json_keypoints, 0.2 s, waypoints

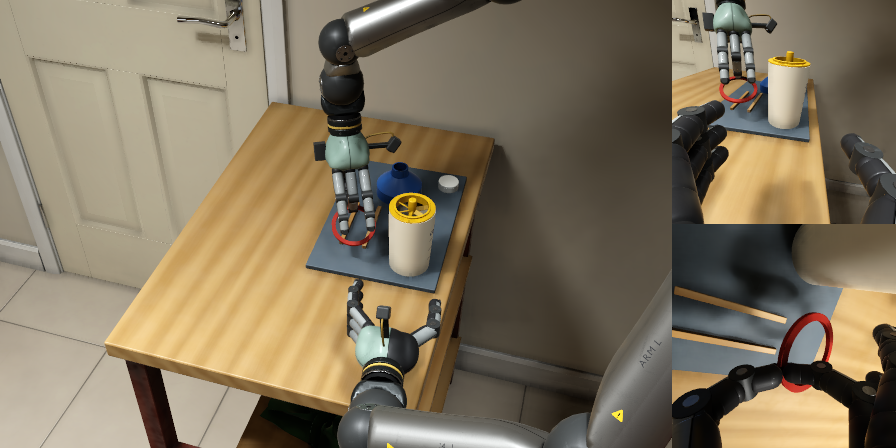R 607 -169 87, -16 27 -95, -40 86 31, 0, tips 0 -10 128, 23 82 143, 0 7 130, -23 82 143. L 468 53 106, 14 -99 -9, -99 -14 1, 103, tips 0 61 144, 23 -59 147, 0 -59 147, -23 -59 147. Base. Camera 280 896 1019, 24 -72 -66, -95 -31 -1
{"right": {"points": [626.4, -200.9, 200.9, 611.5, -177.2, 83.8, 603.4, -160.0, 90.0], "thumb": [0.0, -10.5, 127.9], "index": [23.0, 81.9, 143.2], "middle": [0.0, 6.9, 130.5], "ring": [-23.0, 82.4, 143.0]}, "left": {"points": [450.7, 171.6, 116.9, 406.9, 44.5, 106.6, 528.2, 61.9, 105.7], "thumb": [0.0, 61.1, 144.5], "index": [23.0, -59.2, 146.8], "middle": [0.0, -59.2, 146.8], "ring": [-23.0, -59.2, 146.8]}, "base": [0.0, 0.0, 0.000]}

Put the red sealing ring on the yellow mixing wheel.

{"right": {"points": [629.8, -209.0, 229.1, 611.7, -177.9, 114.2, 603.8, -161.0, 121.8], "thumb": [0.0, -8.6, 127.6], "index": [23.0, 82.5, 143.2], "middle": [0.0, 1.8, 127.2], "ring": [-23.0, 82.6, 142.9]}, "left": {"points": [450.6, 171.3, 117.0, 407.0, 44.3, 106.6, 527.9, 61.6, 105.7], "thumb": [0.0, 61.6, 144.9], "index": [23.0, -59.1, 147.3], "middle": [0.0, -59.1, 147.3], "ring": [-23.0, -59.1, 147.3]}, "base": [0.1, -0.1, 0.000]}
